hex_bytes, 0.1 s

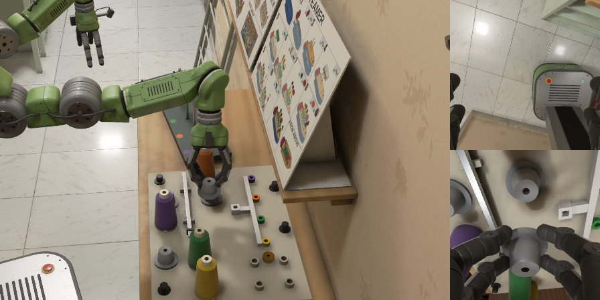R -24 1034 1214, 1 95 -31, 100 -1 -2, 23, tips 18 -20 146, 18 20 147, -18 23 148, -18 -23 148. L -423 1017 1822, 0 100 0, 38 0 -92, 126, tips 18 74 147, 18 -74 147, -18 -74 147, -18 74 147. Base. Camera 1144, 1 61 79, 100 -1 0

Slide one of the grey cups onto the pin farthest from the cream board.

8CE7E87337D0811733D0880080080080080080080080080080080E7FF800800800800800800000800800800800800800800800800800800800800800800
